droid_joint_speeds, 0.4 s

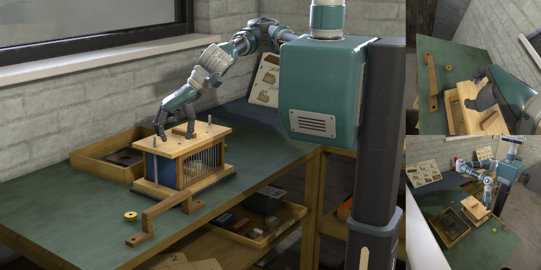R joints 94 32 -96 129 55 -66 64, 419 70 1046, 4 0 -100, 75 66 3, 48, tips 14 15 124, 24 78 126, 6 78 126, -10 40 66, -21 39 60. Torso joints 749. Base. Camera -316 1100 1486, 50 -80 -33, -85 -53 -1

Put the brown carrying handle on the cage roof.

[-0.18, -1.05, 0.07, -0.34, -0.09, -1.32, 1.62, 0.50, 0.000, 0.000, 0.000, 0.000, 0.000, 0.000, 0.000, 0.000, 0.000, 0.000, 0.000, 0.000, 0.000, 0.000, 0.000, -0.001, 0.000, 0.000, 0.000]
